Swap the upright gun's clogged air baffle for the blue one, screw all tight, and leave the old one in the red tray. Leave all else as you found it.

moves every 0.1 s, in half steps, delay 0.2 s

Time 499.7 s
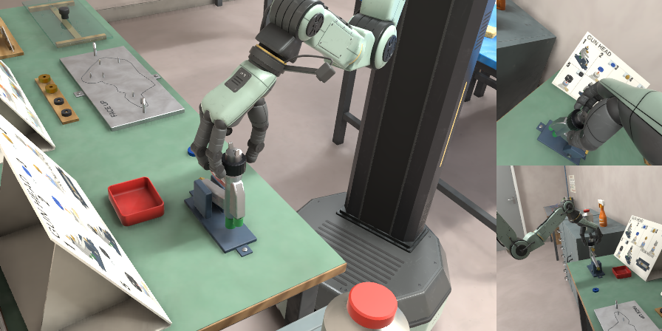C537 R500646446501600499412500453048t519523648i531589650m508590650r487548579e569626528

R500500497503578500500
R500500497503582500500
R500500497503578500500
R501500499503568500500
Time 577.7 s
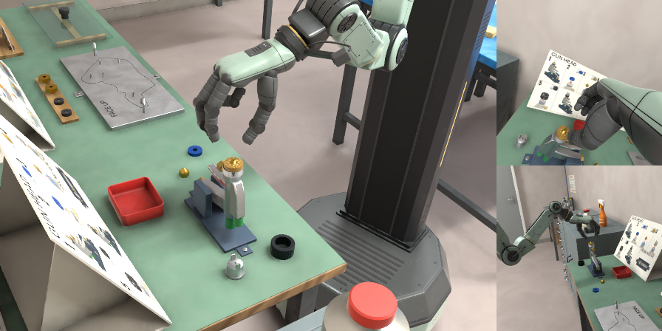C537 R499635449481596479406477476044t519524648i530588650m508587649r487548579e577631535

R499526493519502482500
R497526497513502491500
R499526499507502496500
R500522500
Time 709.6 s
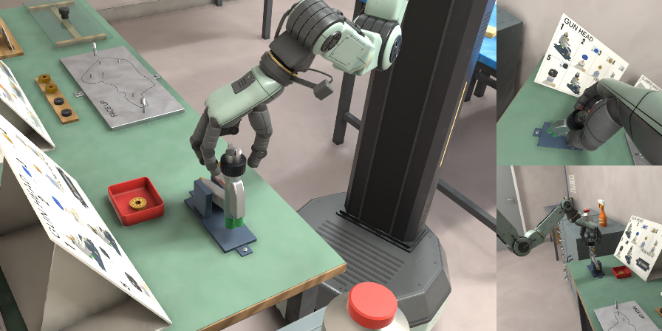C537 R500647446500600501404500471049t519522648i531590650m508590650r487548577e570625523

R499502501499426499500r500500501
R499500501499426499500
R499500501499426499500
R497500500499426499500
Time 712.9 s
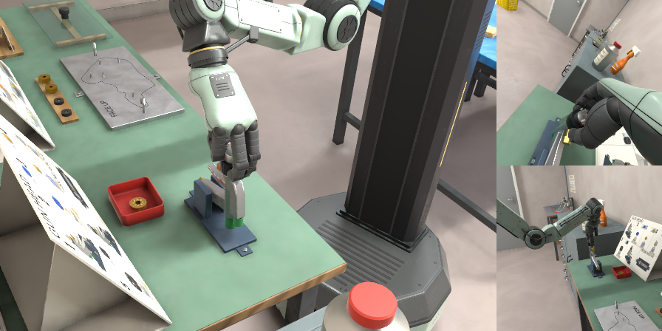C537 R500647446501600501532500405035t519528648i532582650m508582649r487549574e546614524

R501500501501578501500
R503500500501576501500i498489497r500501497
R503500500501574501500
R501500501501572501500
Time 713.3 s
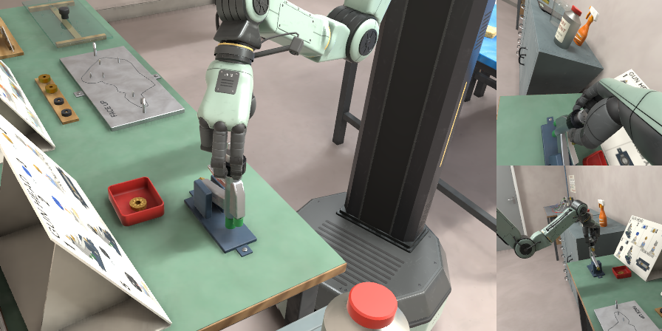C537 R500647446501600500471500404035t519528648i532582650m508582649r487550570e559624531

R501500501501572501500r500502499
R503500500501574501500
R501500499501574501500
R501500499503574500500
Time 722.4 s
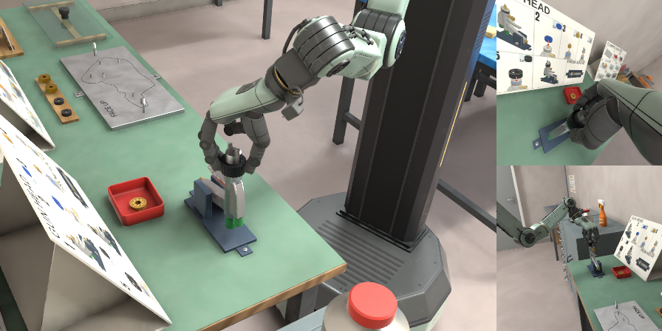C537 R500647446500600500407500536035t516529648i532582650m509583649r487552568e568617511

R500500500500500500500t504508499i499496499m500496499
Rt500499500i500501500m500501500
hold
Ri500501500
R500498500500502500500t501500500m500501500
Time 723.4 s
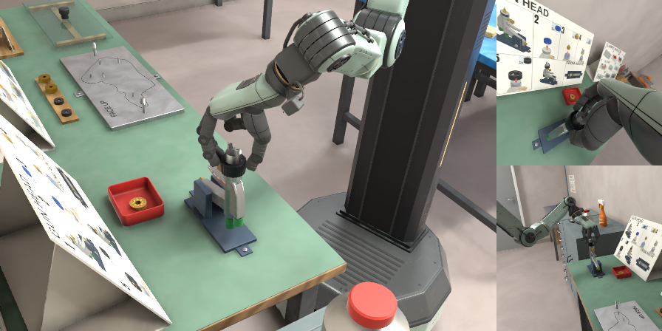C537 R500644446500600500407500536045t516524648i532587650m509588650r487552569e568617511

R520442525482490519500t501490501i500510500m499510500r500498505
R526450531479488522500t501490500i500510500m499511500r500498504
R527460535476488524500t500493500i500507500m500507500r500499503
R525468534478488526500
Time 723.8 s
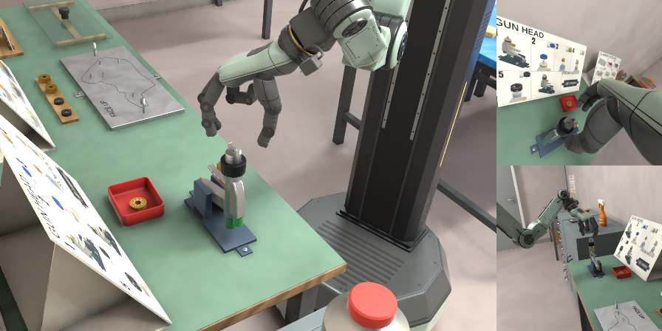C537 R502631448491599492406495533071t519511649i531601650m508602650r487549577e570619514

R527474532478488526500
R526476531476488524500
R524476532475488526500
R524476532476488524500
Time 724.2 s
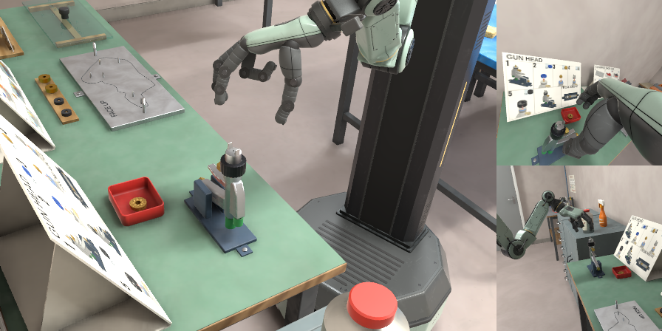C537 R507622455474593473405481526085t519504649i531608650m508608650r487548580e580629529

R523478531478488523500
R519480526481490520500
R516484521484492518500
R512490516488494514500
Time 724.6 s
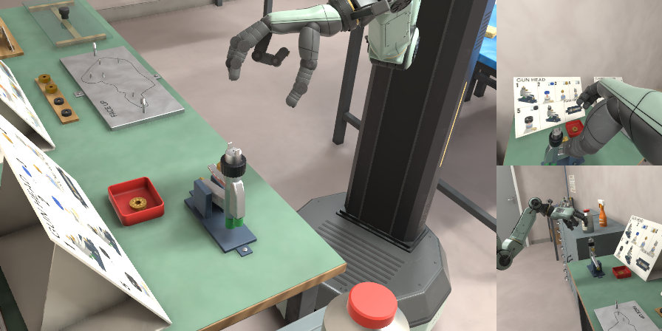C537 R512616461461580455408468521085t519504649i531608650m508608650r487548580e588635547

R509494510491496508500
hold
R500500500499500501500
hold
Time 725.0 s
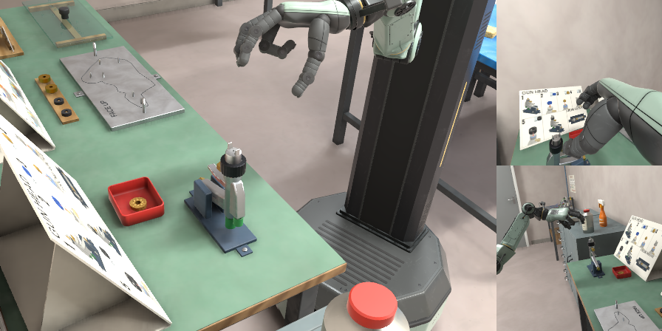C537 R515613464456571446410460520085t519504649i531608650m508608650r487548580e593637558

hold
hold
hold
hold
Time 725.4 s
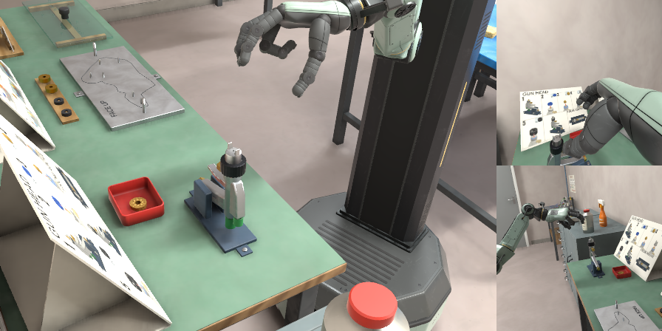C537 R515613464456571445411460521085t519504649i531608650m508608650r487548580e593637558

hold
hold
hold
hold
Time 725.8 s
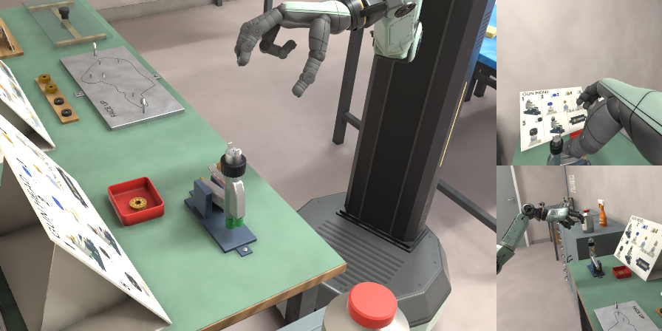C537 R515613464456571445411460521085t519504649i531608650m508608650r487548580e593637558

hold
hold
hold
hold
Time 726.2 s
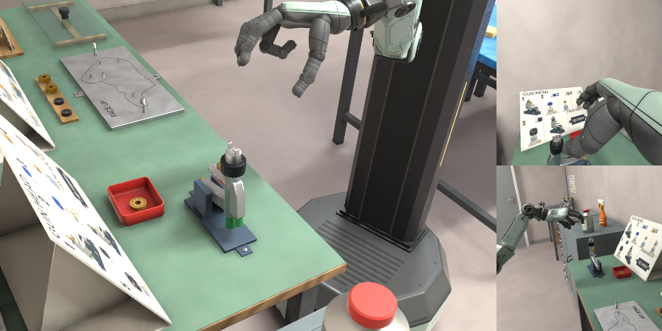C537 R515613464456571445411460521085t519504649i531608650m508608650r487548580e593637558

done
